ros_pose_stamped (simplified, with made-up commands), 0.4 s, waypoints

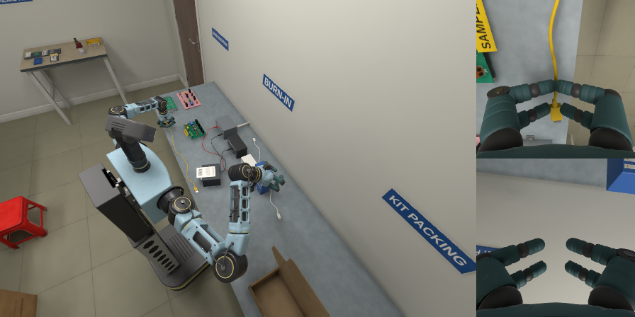R 464 -386 393, 77 -28 -58, 24 96 -14, 25, tips 19 -20 109, 19 20 109, -19 20 109, -19 -20 109. L 409 583 44, 0 0 -100, -97 25 0, 0, tips 19 6 109, 19 -7 109, -19 -14 108, -19 14 108. Base. Camera -15 -636 1146, 43 45 -78, 74 -67 2
right_pose: {position: {x: 0.4642, y: -0.3865, z: 0.3932}, orientation: {x: 0.076, y: 0.884, z: -0.118, w: 0.445}}
right_gripper: {position: 0.0247}
right_thumb: {thumb_x: 0.0186, thumb_y: -0.0205, thumb_z: 0.1088}
right_index: {index_x: 0.0186, index_y: 0.0204, index_z: 0.1091}
right_middle: {middle_x: -0.0186, middle_y: 0.0204, middle_z: 0.1091}
right_ring: {ring_x: -0.0186, ring_y: -0.0204, ring_z: 0.1091}
left_pose: {position: {x: 0.4085, y: 0.5834, z: 0.0439}, orientation: {x: 0.611, y: -0.791, z: 0.000, w: 0.001}}
left_gripper: {position: 0.0000}
left_thumb: {thumb_x: 0.0186, thumb_y: 0.0058, thumb_z: 0.1087}
left_index: {index_x: 0.0186, index_y: -0.0065, index_z: 0.1087}
left_middle: {middle_x: -0.0186, middle_y: -0.0142, middle_z: 0.1081}
left_ring: {ring_x: -0.0186, ring_y: 0.0136, ring_z: 0.1079}
base: {forward: 0.0000, left: 0.0000, turn_left: 0.000}

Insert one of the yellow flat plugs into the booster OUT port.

right_pose: {position: {x: 0.4641, y: -0.3866, z: 0.3932}, orientation: {x: 0.076, y: 0.884, z: -0.118, w: 0.445}}
right_gripper: {position: 0.0251}
right_thumb: {thumb_x: 0.0186, thumb_y: -0.0202, thumb_z: 0.1080}
right_index: {index_x: 0.0186, index_y: 0.0205, index_z: 0.1087}
right_middle: {middle_x: -0.0186, middle_y: 0.0205, middle_z: 0.1087}
right_ring: {ring_x: -0.0186, ring_y: -0.0205, ring_z: 0.1087}
left_pose: {position: {x: 0.4134, y: 0.5827, z: 0.1807}, orientation: {x: 0.698, y: -0.714, z: -0.025, w: -0.043}}
left_thumb: {thumb_x: 0.0186, thumb_y: -0.0014, thumb_z: 0.1034}
left_index: {index_x: 0.0186, index_y: 0.0036, index_z: 0.1014}
left_middle: {middle_x: -0.0186, middle_y: -0.0041, middle_z: 0.1018}
left_ring: {ring_x: -0.0186, ring_y: 0.0046, ring_z: 0.1017}
